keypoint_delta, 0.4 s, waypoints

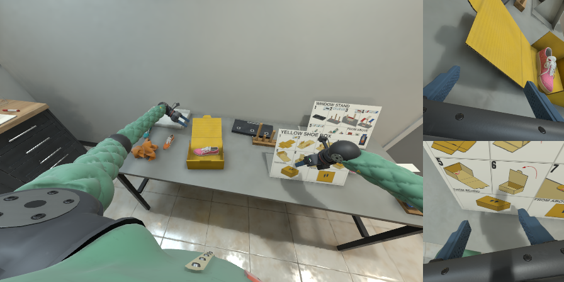R 480 595 429, -7 91 40, 99 0 16, 78. L -196 689 891, 82 55 -18, -1 -31 -95, 105. Base. Head 21 45. Camera 1577, 0 71 71, 100 0 0

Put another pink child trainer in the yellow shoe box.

R621502485508500516520501488 L500500500500500500501501500 B500500500 E499500
